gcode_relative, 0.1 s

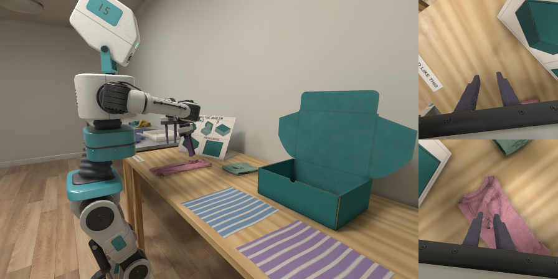R 485 44 71, 16 -18 -97, -72 -70 1, 26. L 453 279 108, 0 1 -100, 95 -32 0, 40. Base. Camera -85 -1043 405, 53 83 -20, 84 -54 0

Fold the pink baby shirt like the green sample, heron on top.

T1 G91 G1 X1.0 Y-11.2 Z7.0 A1.8 B0.8 C-2.1 S31.9
